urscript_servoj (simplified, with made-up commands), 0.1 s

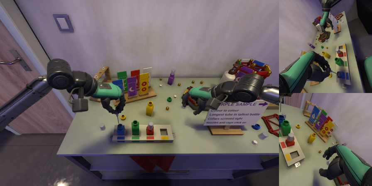R joints 62 82 -69 129 66 -50 22, 424 -227 967, 1 -1 -100, 87 49 0, 38, tips 15 20 125, 24 73 126, 6 74 125, -10 41 66, -21 39 59. L joints 39 51 -35 131 70 -78 1, 379 92 1012, 0 0 -100, -51 86 0, 5, tips 15 -37 124, 24 -58 125, 6 -56 124, -10 -43 56, -22 -42 51. Torso joints 303. Base. Head 0 40. Camera 114 0 1362, 72 0 -70, 0 -100 0
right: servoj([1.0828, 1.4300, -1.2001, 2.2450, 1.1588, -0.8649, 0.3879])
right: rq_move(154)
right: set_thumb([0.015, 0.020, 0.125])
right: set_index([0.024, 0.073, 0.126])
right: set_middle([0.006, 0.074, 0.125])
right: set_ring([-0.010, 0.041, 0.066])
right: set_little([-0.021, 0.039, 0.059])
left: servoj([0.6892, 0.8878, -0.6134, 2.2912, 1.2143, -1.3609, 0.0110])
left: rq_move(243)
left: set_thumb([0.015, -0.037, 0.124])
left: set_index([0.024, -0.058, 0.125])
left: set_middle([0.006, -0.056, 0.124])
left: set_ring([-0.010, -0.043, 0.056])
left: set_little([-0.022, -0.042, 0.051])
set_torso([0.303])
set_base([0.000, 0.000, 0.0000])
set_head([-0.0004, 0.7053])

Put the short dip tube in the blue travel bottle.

right: set_ring([-0.010, 0.040, 0.065])
left: servoj([0.6789, 0.8900, -0.6169, 2.2921, 1.2089, -1.3528, 0.0050])
left: rq_move(255)
left: set_thumb([0.017, -0.047, 0.122])
left: set_index([0.023, -0.051, 0.123])
left: set_middle([0.006, -0.054, 0.124])
left: set_ring([-0.011, -0.043, 0.055])
left: set_little([-0.021, -0.042, 0.051])
set_base([0.000, 0.000, 0.0001])
